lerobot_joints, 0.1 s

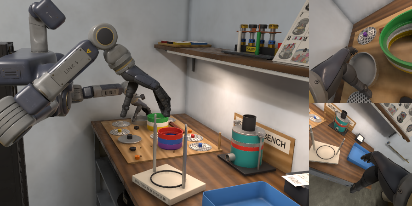R joints 103 97 -46 102 104 -94 7, 340 -429 355, 0 0 -100, 100 0 0, 96, tips 15 -12 123, 21 106 124, 4 106 125, -13 107 122, -28 104 102. L joints 72 66 -77 65 46 -58 30, 549 561 32, -1 0 -100, -82 -57 1, 96, tips 15 27 114, 21 -123 113, 4 -124 113, -12 -125 110, -29 -120 89. Torso joints 549. Base. Camera 152 -1256 589, 25 94 -24, 97 -25 2
{"right_j1.pos": 102.9, "right_j2.pos": 96.7, "right_j3.pos": -45.6, "right_j4.pos": 101.6, "right_j5.pos": 104.3, "right_j6.pos": -94.4, "right_j7.pos": 6.8, "right_grip.pos": 100, "right_thumb_x.pos": 15.0, "right_thumb_y.pos": -12.1, "right_thumb_z.pos": 123.1, "right_index_x.pos": 21.1, "right_index_y.pos": 105.7, "right_index_z.pos": 124.2, "right_middle_x.pos": 4.0, "right_middle_y.pos": 106.3, "right_middle_z.pos": 125.3, "right_ring_x.pos": -12.5, "right_ring_y.pos": 106.7, "right_ring_z.pos": 121.6, "right_little_x.pos": -28.1, "right_little_y.pos": 104.4, "right_little_z.pos": 102.2, "left_j1.pos": 71.5, "left_j2.pos": 66.3, "left_j3.pos": -76.6, "left_j4.pos": 64.8, "left_j5.pos": 45.6, "left_j6.pos": -58.4, "left_j7.pos": 29.8, "left_grip.pos": 100, "left_thumb_x.pos": 15.2, "left_thumb_y.pos": 27.2, "left_thumb_z.pos": 114.0, "left_index_x.pos": 20.9, "left_index_y.pos": -122.6, "left_index_z.pos": 113.2, "left_middle_x.pos": 3.9, "left_middle_y.pos": -124.4, "left_middle_z.pos": 113.3, "left_ring_x.pos": -12.5, "left_ring_y.pos": -124.6, "left_ring_z.pos": 109.9, "left_little_x.pos": -29.1, "left_little_y.pos": -120.0, "left_little_z.pos": 88.8, "t1.pos": 549.5, "forward.pos": 0.0, "left.pos": 0.0, "turn_left.pos": 0.0}

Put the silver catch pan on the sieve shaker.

{"right_j1.pos": 102.9, "right_j2.pos": 96.8, "right_j3.pos": -45.5, "right_j4.pos": 101.5, "right_j5.pos": 104.4, "right_j6.pos": -94.5, "right_j7.pos": 6.8, "right_grip.pos": 100, "right_thumb_x.pos": 14.9, "right_thumb_y.pos": -12.0, "right_thumb_z.pos": 123.1, "right_index_x.pos": 21.1, "right_index_y.pos": 105.6, "right_index_z.pos": 124.2, "right_middle_x.pos": 3.9, "right_middle_y.pos": 106.3, "right_middle_z.pos": 125.3, "right_ring_x.pos": -12.6, "right_ring_y.pos": 106.7, "right_ring_z.pos": 121.6, "right_little_x.pos": -28.2, "right_little_y.pos": 104.3, "right_little_z.pos": 102.2, "left_j1.pos": 71.6, "left_j2.pos": 66.1, "left_j3.pos": -76.9, "left_j4.pos": 64.6, "left_j5.pos": 45.5, "left_j6.pos": -57.9, "left_j7.pos": 29.9, "left_grip.pos": 100, "left_thumb_x.pos": 15.2, "left_thumb_y.pos": 24.4, "left_thumb_z.pos": 115.2, "left_index_x.pos": 20.9, "left_index_y.pos": -119.7, "left_index_z.pos": 114.3, "left_middle_x.pos": 3.9, "left_middle_y.pos": -122.5, "left_middle_z.pos": 113.7, "left_ring_x.pos": -12.6, "left_ring_y.pos": -124.6, "left_ring_z.pos": 110.0, "left_little_x.pos": -28.7, "left_little_y.pos": -119.9, "left_little_z.pos": 88.9, "t1.pos": 548.6, "forward.pos": 0.0, "left.pos": -0.1, "turn_left.pos": 0.0}
